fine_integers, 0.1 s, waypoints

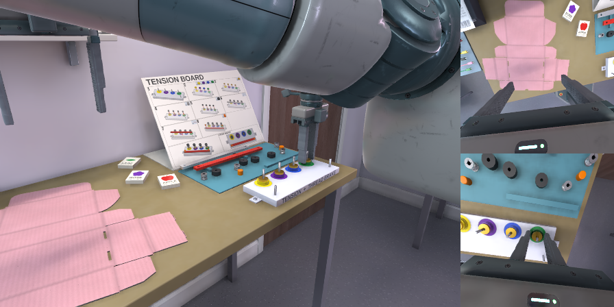R 458 -184 37, 0 0 -100, 12 -99 0, 37. L 471 473 271, 0 0 -100, 0 -100 0, 128. Base. Camera -106 539 380, 75 -56 -35, -60 -80 0
45842,-18356,3707,31324,1810,-54,3717,47093,47336,27065,31399,7,-25,12800,0,0,0

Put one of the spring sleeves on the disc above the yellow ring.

45812,-18357,4639,31336,1807,-32,3717,47097,47282,27086,31408,6,-10,12800,3,33,2
